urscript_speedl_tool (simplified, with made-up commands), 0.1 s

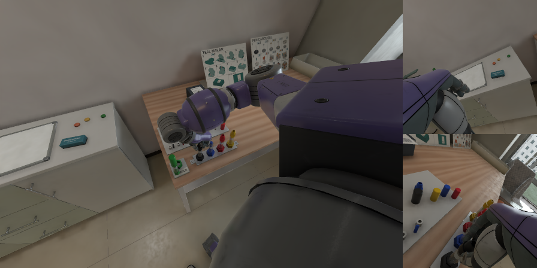R -7 478 332, 0 100 0, 83 0 55, 16, tips 15 31 124, 23 62 125, 7 61 125, -10 43 55. L -469 133 18, 0 100 0, 71 0 -71, 96, tips 15 12 123, 21 -106 124, 4 -106 125, -13 -107 122. Base. Head -45 50. Camera 578, 0 77 64, 100 0 0

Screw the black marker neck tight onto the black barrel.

right: speedl(in_tool([0.000, 0.000, 0.000, 0.00, 0.00, -0.07]), a=5)
right: rq_move(250)
right: set_thumb([-0.020, -0.134, 0.042])
right: set_index([0.018, 0.078, 0.019])
right: set_middle([0.002, 0.058, 0.020])
right: set_ring([0.000, 0.000, 0.000])
left: speedl(in_tool([0.000, 0.000, 0.000, 0.00, 0.00, 0.00]), a=5)
left: rq_move(0)
left: set_thumb([0.000, 0.000, 0.000])
left: set_index([0.000, 0.000, 0.000])
left: set_middle([0.000, 0.000, 0.000])
left: set_ring([0.000, 0.000, 0.000])
set_base([0.000, 0.000, 0.00])
set_head([0.00, 0.00])
